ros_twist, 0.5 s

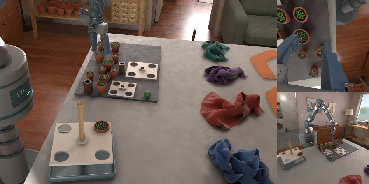R 385 327 955, -6 0 -100, -97 24 6, 66. Base. Camera 960 -966 1679, -21 79 -57, 96 29 5

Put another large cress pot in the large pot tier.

twist: {linear: {x: -0.048, y: 0.108, z: -0.021}, angular: {x: 0.00, y: 0.01, z: 0.12}}
gripper: {position: 0.066}
cmd_vel: {linear: {x: 0.000, y: 0.000}, angular: {z: 0.000}}
